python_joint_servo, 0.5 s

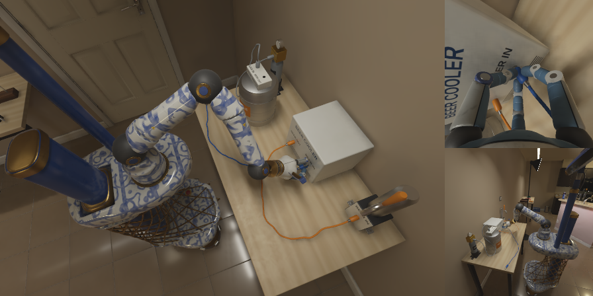R joints -4 58 -40 109 -43 -54 -131, 644 -201 908, 80 -1 -60, -60 2 -80, 11, tips 0 -11 145, 14 5 145, -14 6 145. Torso joints 587. Base. Camera 298 -464 1760, 7 49 -87, 93 -34 -11
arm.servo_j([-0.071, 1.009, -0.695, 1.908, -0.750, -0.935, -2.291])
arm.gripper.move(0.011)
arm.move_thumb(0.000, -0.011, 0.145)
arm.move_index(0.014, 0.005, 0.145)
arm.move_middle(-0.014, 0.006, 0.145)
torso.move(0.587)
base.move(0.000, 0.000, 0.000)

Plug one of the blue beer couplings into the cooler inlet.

arm.servo_j([-0.027, 1.123, -0.641, 1.978, -0.454, -1.259, -2.516])
arm.gripper.move(0.016)
arm.move_thumb(0.000, -0.014, 0.144)
arm.move_index(0.016, 0.007, 0.145)
arm.move_middle(-0.016, 0.007, 0.145)
